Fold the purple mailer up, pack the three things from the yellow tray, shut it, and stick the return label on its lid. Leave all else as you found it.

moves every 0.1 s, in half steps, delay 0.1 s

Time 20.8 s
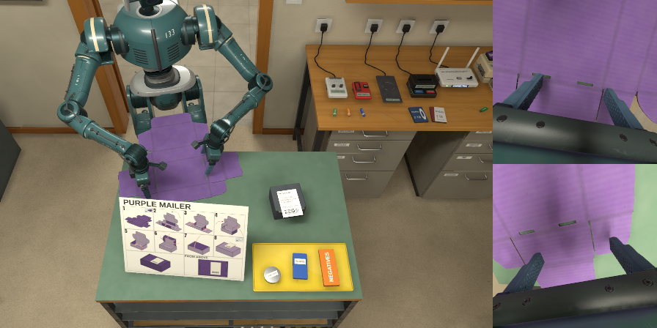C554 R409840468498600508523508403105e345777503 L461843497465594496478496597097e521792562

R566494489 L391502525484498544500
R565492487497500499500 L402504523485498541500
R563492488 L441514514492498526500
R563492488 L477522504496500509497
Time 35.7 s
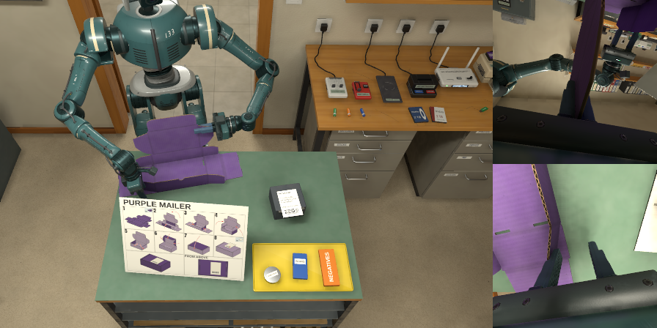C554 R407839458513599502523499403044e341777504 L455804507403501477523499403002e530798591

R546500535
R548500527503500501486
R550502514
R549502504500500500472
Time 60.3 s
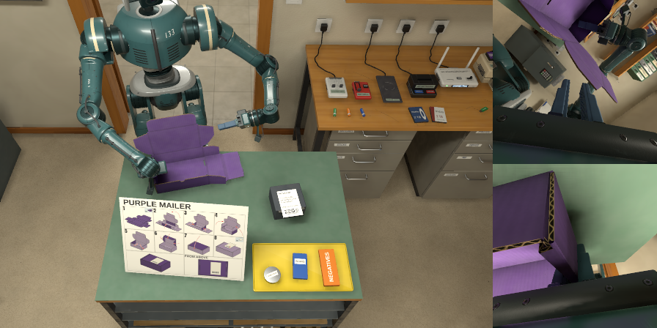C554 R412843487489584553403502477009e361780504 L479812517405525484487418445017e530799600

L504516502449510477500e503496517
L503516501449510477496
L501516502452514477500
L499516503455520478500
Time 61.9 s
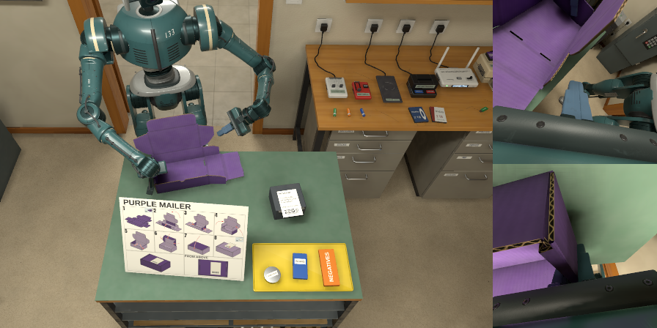C554 R412843487489584553403502477009e361780504 L478826520422560483457467584000e527803603

L487526498458532483500
L476532498459536485500
L470534497459536485500
L469534495460536487500
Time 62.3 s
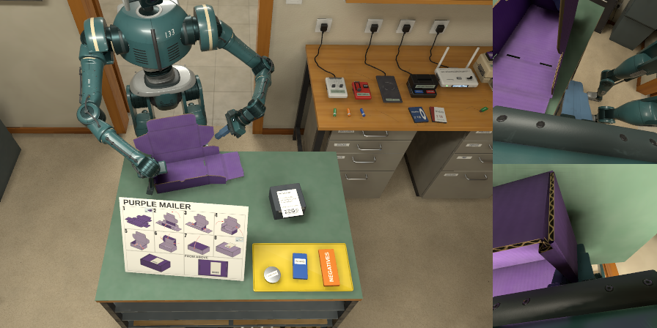C554 R412843487489584553403502477009e361780504 L475831521427565482478501597000e525805603

L472534496461536486500
L475532496462534487500
L485520497476522491500
L495508499
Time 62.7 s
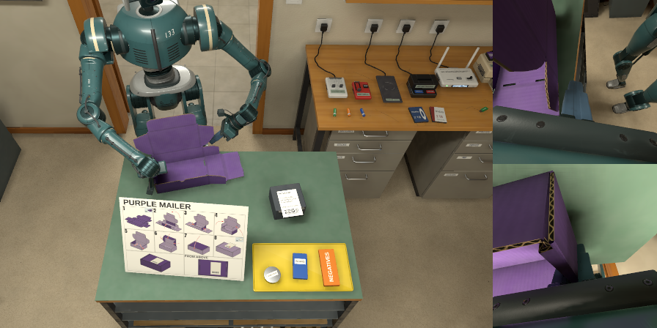C554 R412843487489584553403502477009e361780504 L469838520428568482506531595000e522808602

hold
hold
L513500474497502499500
L522500450496506498500
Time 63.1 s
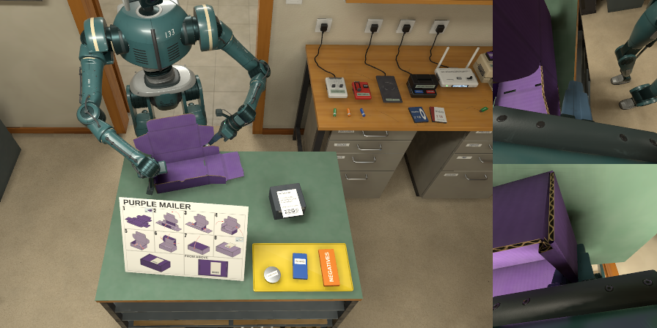C554 R412843487489584553403502477009e361780504 L468839520429568482510534593000e522808602

L519500442492518491500
L512500442488532484500
L500502444500542484500
L490502448517546485500
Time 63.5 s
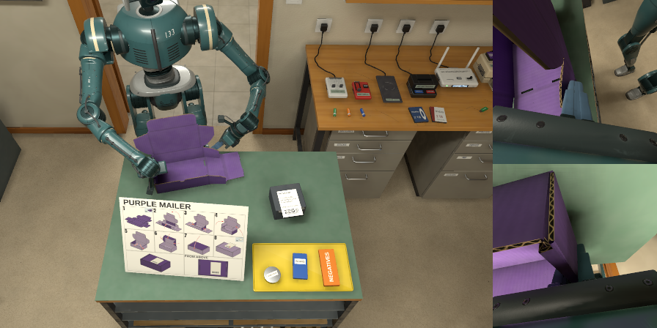C554 R413843487490584553402502478009e361780504 L472839509431572488525539589000e520808588

L478500455526548485500
L469500463528546481500
L459500473531540475500e444442382
L455502482532534467500e446428393
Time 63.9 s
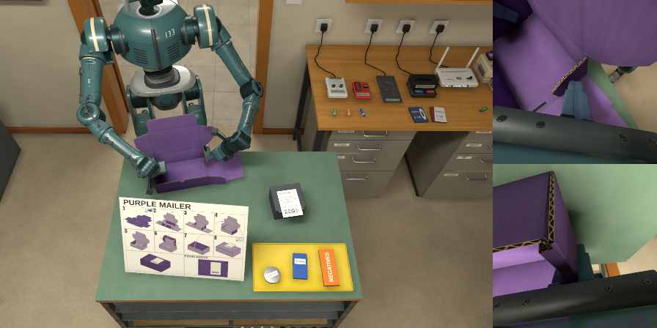C554 R413843487490584553402502478009e361780504 L467839500442577525559520578000e510801559

L453502495528526458500e444430412
L452502505521518453500e443440431
L456502516514510464500e463462461
L465502523508504482500e486484485
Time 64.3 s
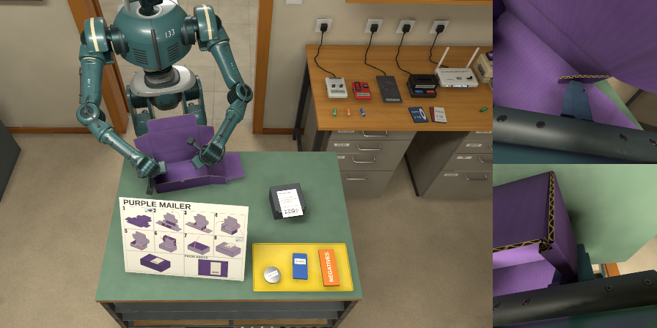C554 R413843487490584553402502478009e361780504 L457839499473582551575484564000e498786540

L477502520503502494500e501494497
L489502509e506492499
L508502490e503484494
L524502477499498505500e503484494
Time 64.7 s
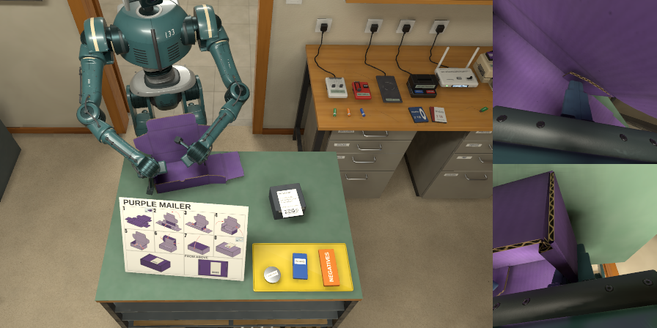C554 R412843487489584553403502477009e361780504 L452839502482582554575476562000e497783537

L539500475493492523500
L547502482485486541500
L552502493476480546500
L547500505469476542500
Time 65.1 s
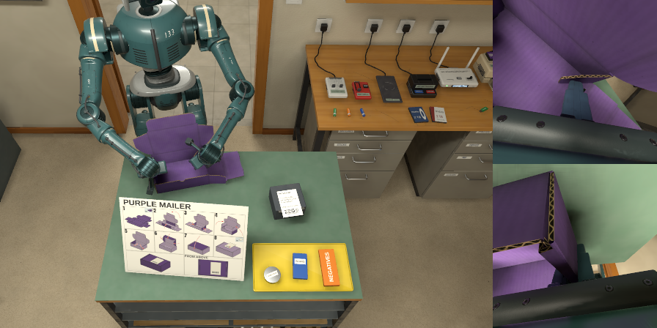C554 R412843487489584553403502477009e361780504 L459839498466581548574491567000e503783541

L541500515468466533500
L541500518473456521510
L537486504486452499508
L535474484499450479511
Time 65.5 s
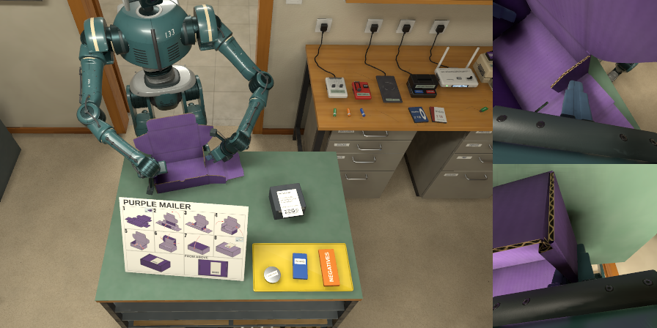C554 R412843487489584553403502477009e361780504 L469839500439577517553524581000e524788562

L533468474506450471500
L534470471507450468506
L533474462507452468500
L531478447510452469505
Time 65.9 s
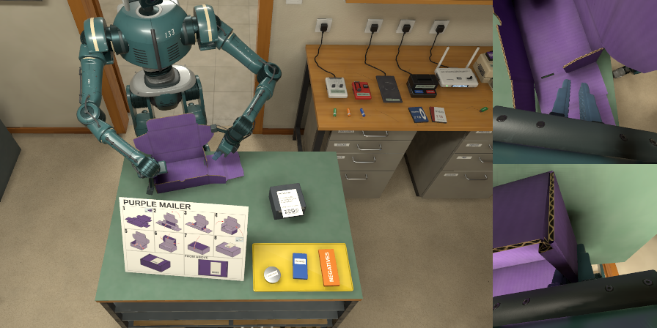C554 R412843487489584553403502477009e361780504 L476832496453588496523516596016e530783567

L524486423513454471500
L519494403517458474505
L516506398516462476500
L515516403515466477500
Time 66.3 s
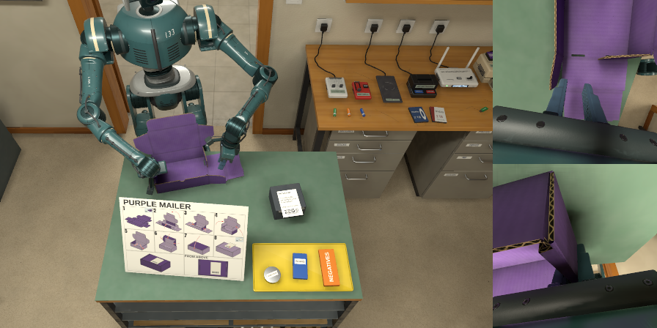C554 R413843487489584553403502477009e361780504 L482829478477597494489504599026e518777549

L510542434508478486500
L506562466503492494500
L506550490
hold
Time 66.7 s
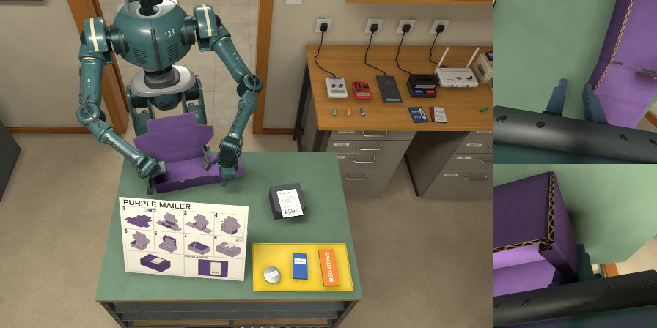C554 R413843487489584553403502477009e362780504 L484837467486599497476500597026e508777541

hold
hold
hold
hold
L498504497
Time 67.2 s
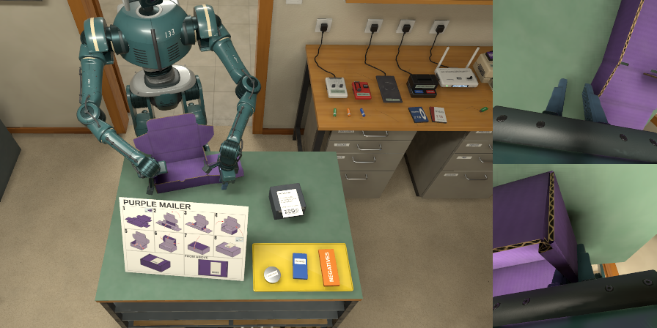C554 R413843487489584553403502477009e361780504 L484839466487599497476500597026e507778541

L500504496
hold
hold
hold
L497502523
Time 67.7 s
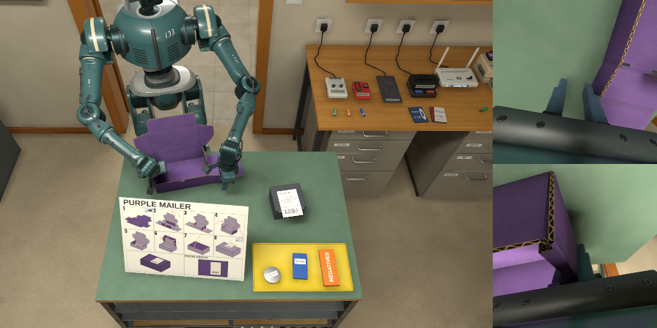C554 R413843487489584553403502477009e361780504 L484839466487599497476500597026e507778540

L494502545500500500514
L483500550
L468500540501500502520
L455500526
